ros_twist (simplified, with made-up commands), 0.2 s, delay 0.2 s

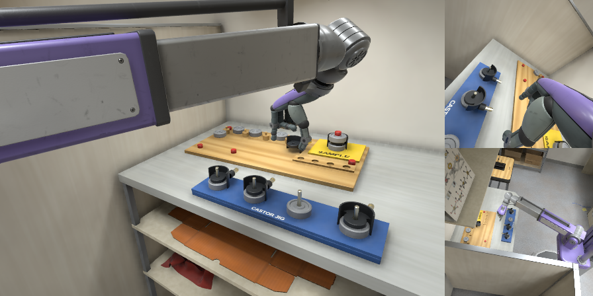R 710 -188 137, 2 -3 -100, 34 94 -2, 43, tips 15 5 121, 15 90 122, 6 36 87, -9 31 78, -18 32 70. Base. Camera 167 -401 365, 74 55 -39, 57 -82 -7

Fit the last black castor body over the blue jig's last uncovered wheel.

twist: {linear: {x: 0.119, y: 0.238, z: 0.004}, angular: {x: 0.06, y: 0.01, z: -0.05}}
gripper: {position: 0.043}
thumb: {thumb_x: 0.000, thumb_y: 0.000, thumb_z: 0.000}
index: {index_x: 0.000, index_y: 0.000, index_z: 0.000}
middle: {middle_x: 0.000, middle_y: 0.000, middle_z: 0.000}
ring: {ring_x: 0.000, ring_y: 0.000, ring_z: 0.000}
little: {little_x: 0.000, little_y: 0.000, little_z: 0.000}
cmd_vel: {linear: {x: 0.000, y: 0.000}, angular: {z: 0.00}}
